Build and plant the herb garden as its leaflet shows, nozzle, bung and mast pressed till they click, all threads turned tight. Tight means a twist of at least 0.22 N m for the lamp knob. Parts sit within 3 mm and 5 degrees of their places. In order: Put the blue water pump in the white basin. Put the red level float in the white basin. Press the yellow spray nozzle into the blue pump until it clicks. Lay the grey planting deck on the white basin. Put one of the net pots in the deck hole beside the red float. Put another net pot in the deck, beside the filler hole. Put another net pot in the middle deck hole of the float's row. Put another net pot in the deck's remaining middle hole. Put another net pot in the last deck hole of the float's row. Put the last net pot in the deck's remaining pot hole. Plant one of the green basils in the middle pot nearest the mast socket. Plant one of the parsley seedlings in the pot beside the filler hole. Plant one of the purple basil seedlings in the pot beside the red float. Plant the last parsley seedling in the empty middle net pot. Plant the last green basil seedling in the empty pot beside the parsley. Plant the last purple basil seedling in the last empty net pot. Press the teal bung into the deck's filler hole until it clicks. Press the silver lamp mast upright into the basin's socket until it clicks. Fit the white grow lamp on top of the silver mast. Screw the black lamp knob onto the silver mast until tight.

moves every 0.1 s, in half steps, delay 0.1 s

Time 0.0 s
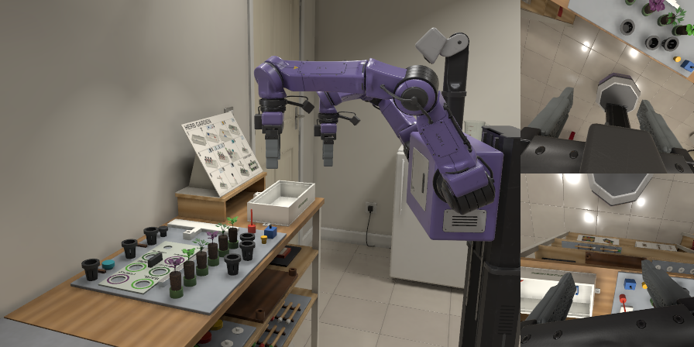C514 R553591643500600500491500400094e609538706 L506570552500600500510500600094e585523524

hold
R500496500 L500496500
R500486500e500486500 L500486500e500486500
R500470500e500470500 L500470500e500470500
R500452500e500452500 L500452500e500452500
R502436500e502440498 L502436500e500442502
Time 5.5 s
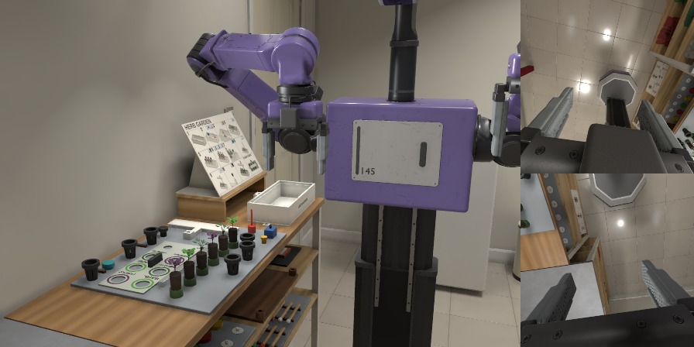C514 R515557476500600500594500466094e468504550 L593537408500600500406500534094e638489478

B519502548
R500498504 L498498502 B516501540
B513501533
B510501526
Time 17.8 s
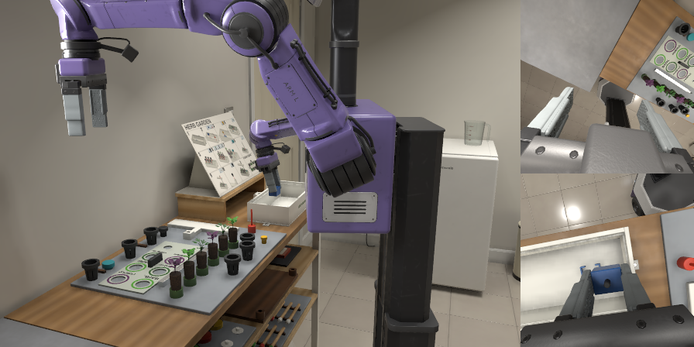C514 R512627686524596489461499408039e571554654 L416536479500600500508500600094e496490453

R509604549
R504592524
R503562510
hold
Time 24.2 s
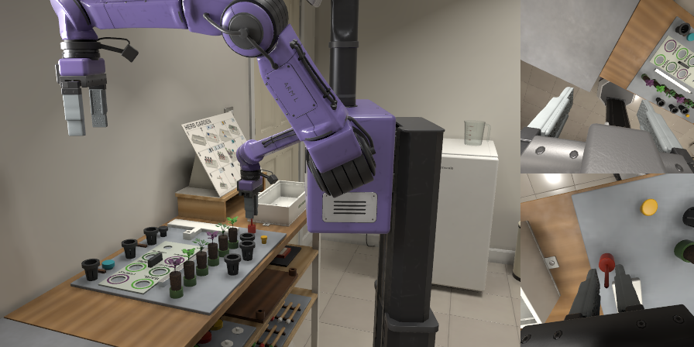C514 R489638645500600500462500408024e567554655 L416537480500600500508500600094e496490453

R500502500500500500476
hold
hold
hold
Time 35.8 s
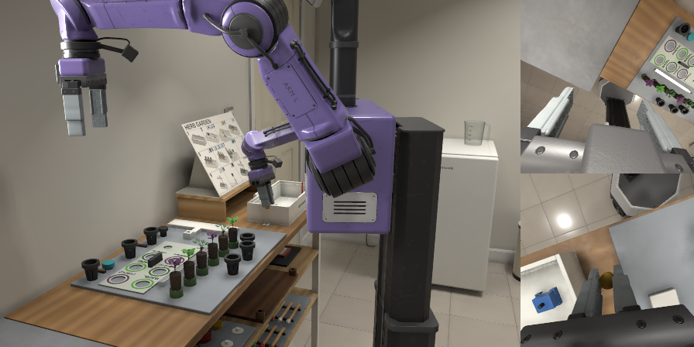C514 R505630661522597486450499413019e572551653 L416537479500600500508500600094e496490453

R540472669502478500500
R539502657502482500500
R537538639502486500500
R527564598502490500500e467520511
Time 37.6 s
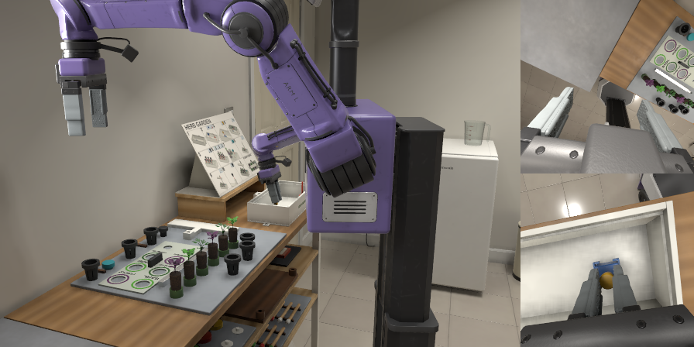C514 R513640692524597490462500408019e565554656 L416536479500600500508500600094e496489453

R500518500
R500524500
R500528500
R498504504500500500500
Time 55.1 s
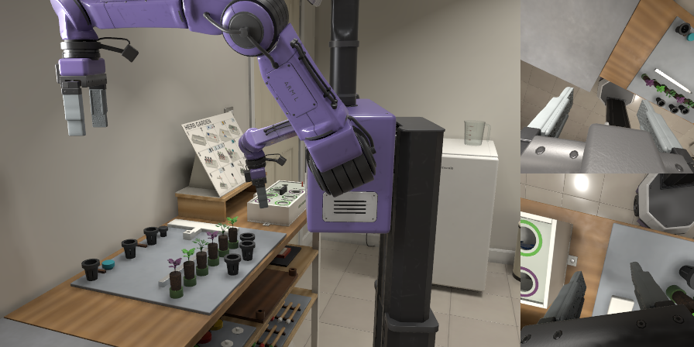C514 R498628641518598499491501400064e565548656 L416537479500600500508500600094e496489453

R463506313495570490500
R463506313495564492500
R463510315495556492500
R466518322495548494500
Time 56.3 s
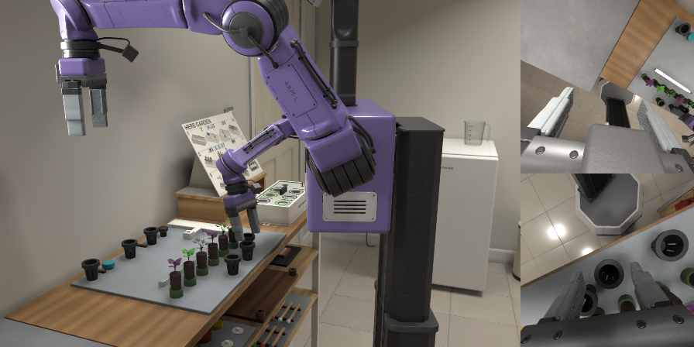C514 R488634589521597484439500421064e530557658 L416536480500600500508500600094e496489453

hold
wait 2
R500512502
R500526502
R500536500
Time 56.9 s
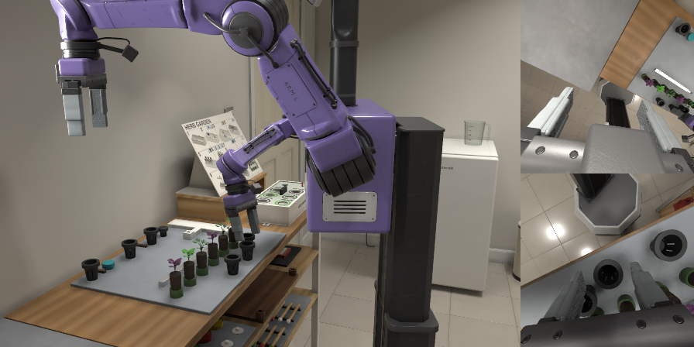C514 R488635589520597484439499421064e530557657 L416536479500600500508500600094e496489453

R500540500
R500530500
hold
hold
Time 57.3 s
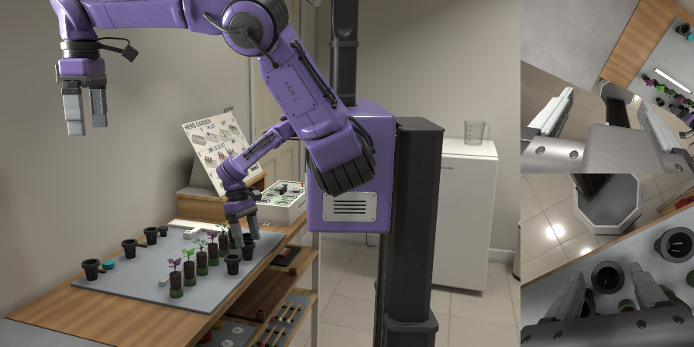C514 R488640589520597484439500421064e528558657 L416537479500600500508500600094e496489453

R500502500500500500476
hold
hold
hold
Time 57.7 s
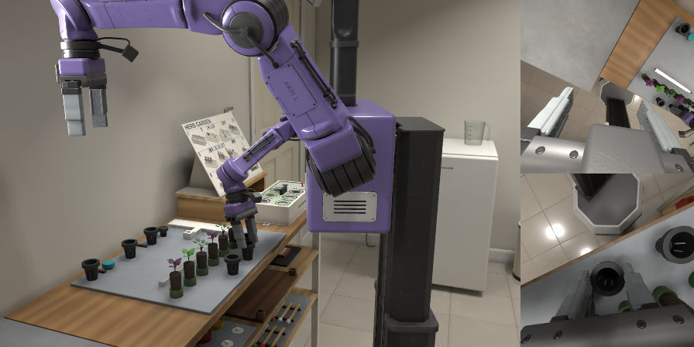C514 R488641589520597484439500421044e528558657 L416536479500600500508500600094e496489453

hold
R500500500500500500496
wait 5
R500502498
hold
hold
hold
R500476500
R500450504
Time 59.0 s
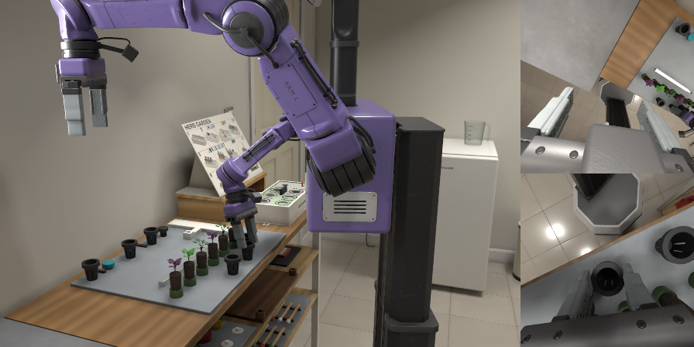C514 R488641589520597484439500421043e528558657 L416537479500600500508500600094e496489453

R507414528
R517394559
R529402600
R540426633
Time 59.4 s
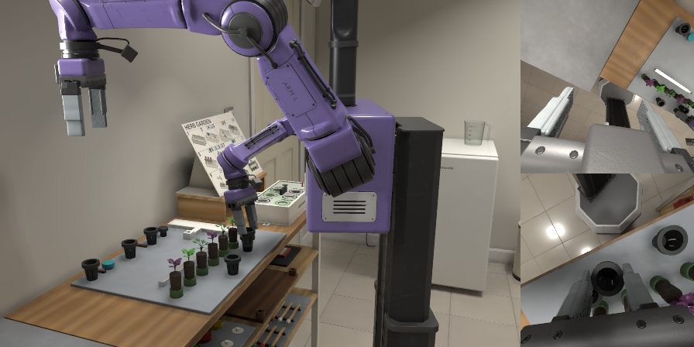C514 R488629593520597484439499421043e534555658 L416537479500600500508500600094e496489453

R549456658e656466490 Le500500502
R552476670
R557488678
R557494678
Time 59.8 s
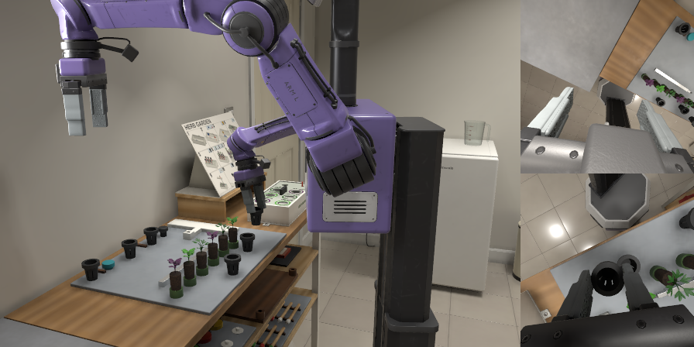C514 R496621619520597483439499421043e562549657 L416536480500600500508500600094e496489453

R558496677
R561496679
R561496679
R563496679
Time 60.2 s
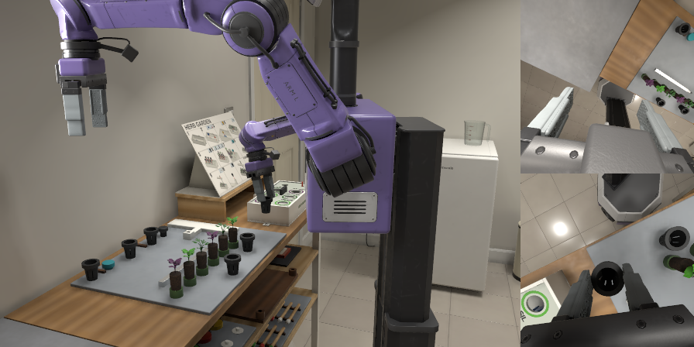C514 R503621642520597483439499421043e573547653 L416536479500600500508500600094e496489453

R564496677
R566496675
R568496674
R570496674
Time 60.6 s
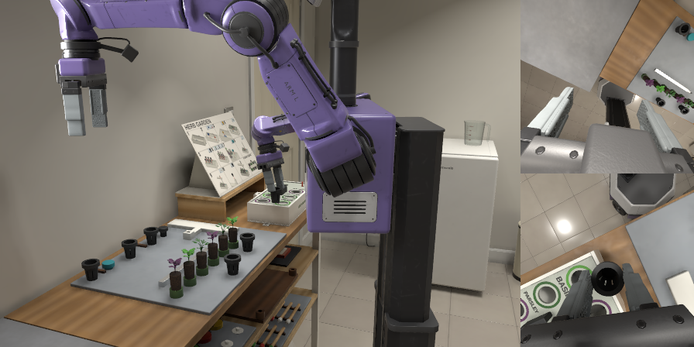C514 R514620671520596483439499421043e579547650 L416536479500600500508500600094e496489453

R570496674e485520509
R572496674
R576500670
R575506662
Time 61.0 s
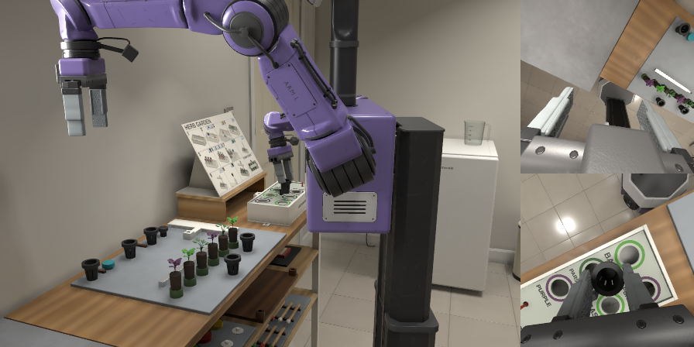C514 R524619697520596482438498421043e575550652 L416536479500600500508500600094e496489453

R564518633
R549530598
R529528558
R517518531
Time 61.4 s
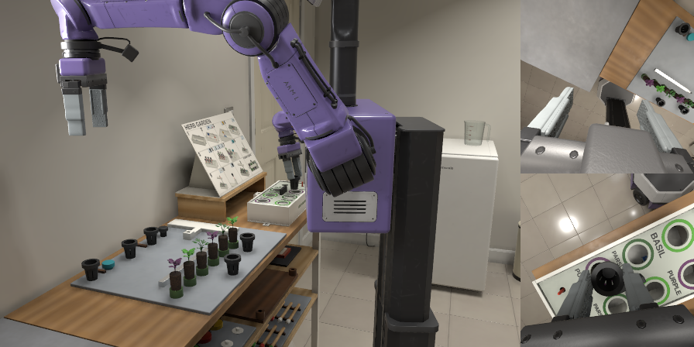C514 R533623714520596483438499421043e567552655 L416536480500600500508500600094e496489453

hold
hold
hold
R500500500
hold
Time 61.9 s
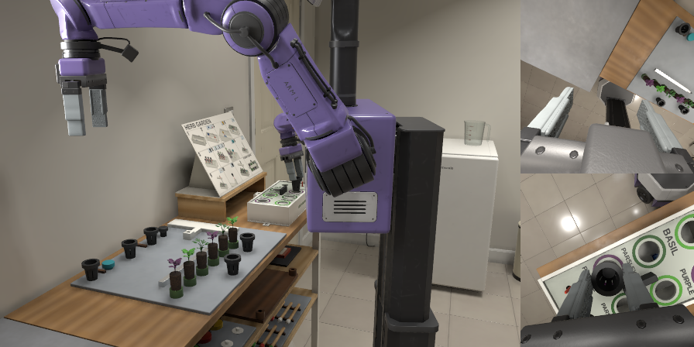C514 R534624716520597484439500421043e566552655 L416536479500600500508500600094e496489453

R500508500
R500516500
R502528500
R500540500
R500548500
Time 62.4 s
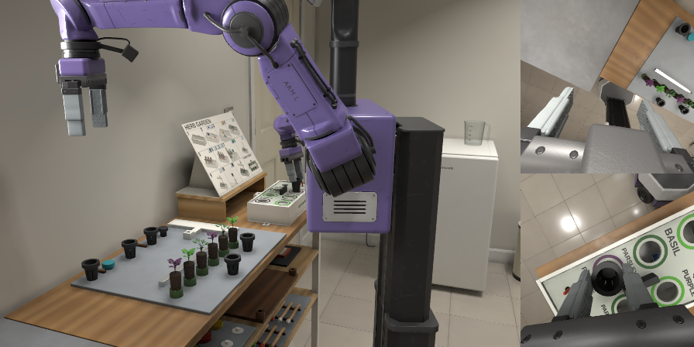C514 R534626716520597484439500421043e566552656 L416536479500600500508500600094e496489453

R500552500
R500544500
R500534500
R500520500
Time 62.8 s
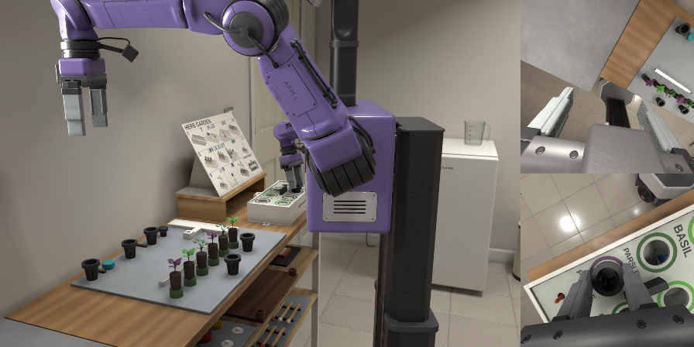C514 R534634716521596484439500421043e563554656 L416536480500600500508500600094e496489453

hold
R500504500
hold
hold
hold
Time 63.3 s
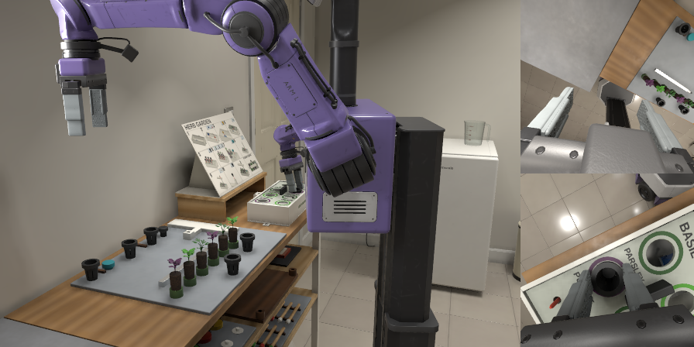C514 R534636716520597484439500421043e562554656 L416537479500600500508500600094e496489453

R502502500500500500514
hold
hold
R500500500
hold
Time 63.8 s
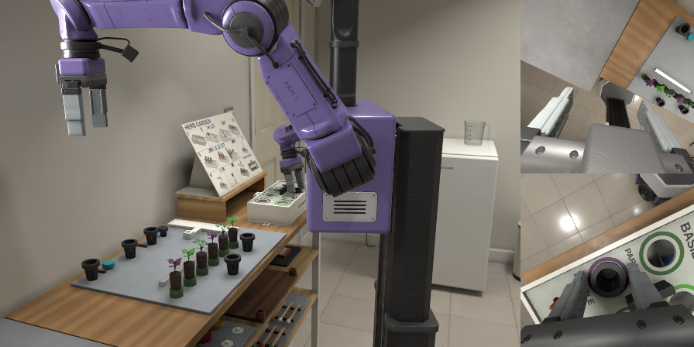C514 R534636716520597484439500421057e562554656 L416536480500600500508500600094e496489453

hold
R497480490
R492462477500498500500
R481450442500496500500
R469452404500494500500
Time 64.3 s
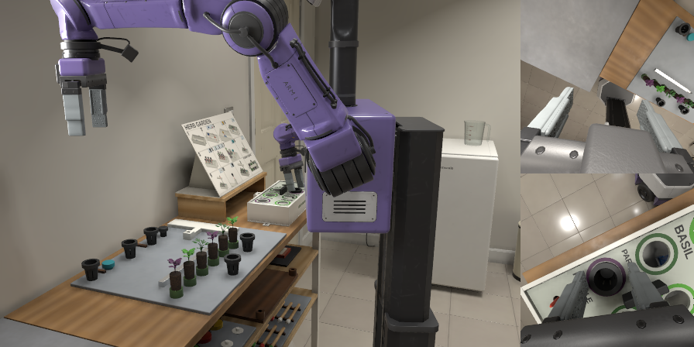C514 R533632713520597484439500421057e566553655 L416537480500600500508500600094e496489453

R456464371500492500500
R450480350500490498507e566486472
R443492341500488498500
R441500337498488500500
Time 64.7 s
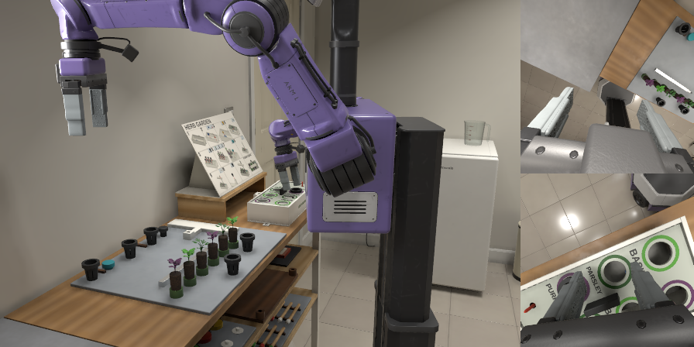C514 R526628693522597486443501418064e577550651 L416536479500600500508500600094e496489454

R439502337498488500500
R439502337498488500500
R437502337498486500500
R435502337498486500500
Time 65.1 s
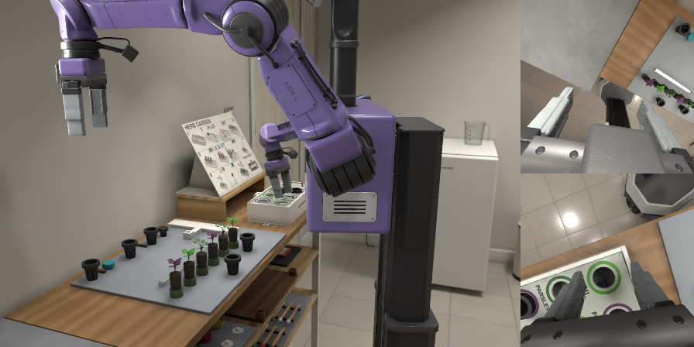C514 R517628670523597488449501414064e579548650 L416536479500600500508500600094e496489454

R433504337498486500500
R431504338496488500500
R431504340496488500500
R431502340498490500500
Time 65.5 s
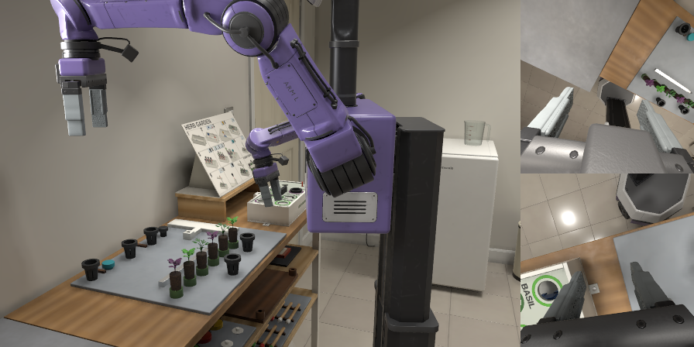C514 R506629646523597489455501411064e573548653 L416536479500600500508500600094e496489454

R431502340498490500500
R429504340498490500500
R429510344498492500500
R432516352498492500500
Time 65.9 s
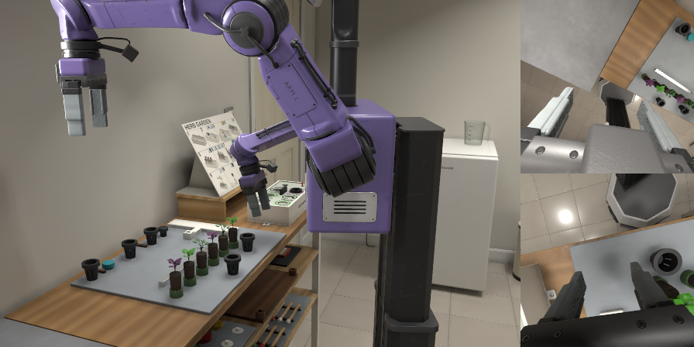C514 R495629623524597490460501408064e556550658 L416536479500600500508500600094e496489453

R444526377
R460532409
R475528444
hold
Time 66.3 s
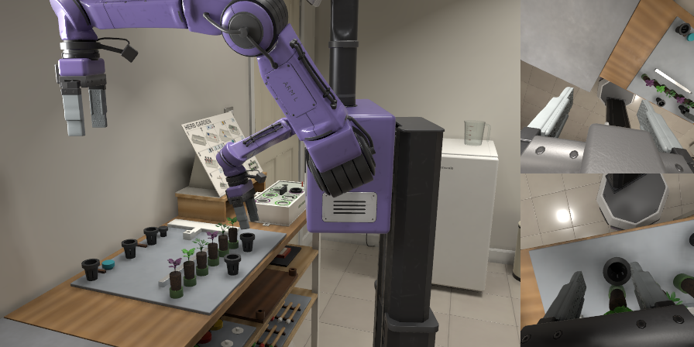C514 R488633607525596491462501408064e539554659 L416537479500600500508500600094e496489453

hold
hold
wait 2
R500512500
R500526500
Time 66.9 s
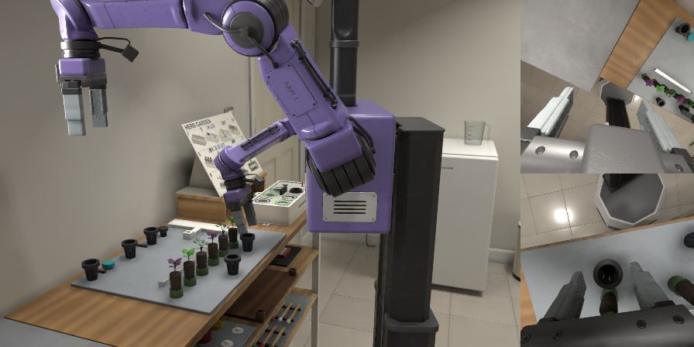C514 R487634605524596490462500408064e537555659 L416537479500600500508500600094e496489453

R500538500
R500540500
R502530500
hold
